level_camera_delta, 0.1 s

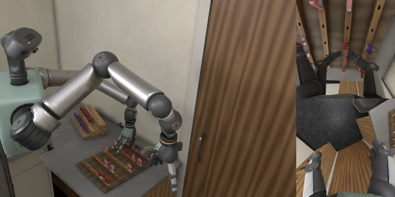R 98 709 781, 0 100 0, -40 0 92, 126, tips 0 -75 145, 23 74 147, 0 74 147, -23 74 147. L -69 1050 1393, -5 100 -3, 73 6 68, 18, tips 0 19 145, 23 -103 129, 0 -17 147, -23 -101 131. Base. Camera 2006, 2 45 89, 100 -5 0

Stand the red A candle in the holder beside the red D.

L500502500500500500501t500500500i500500500m500500500r500498498 B500500500
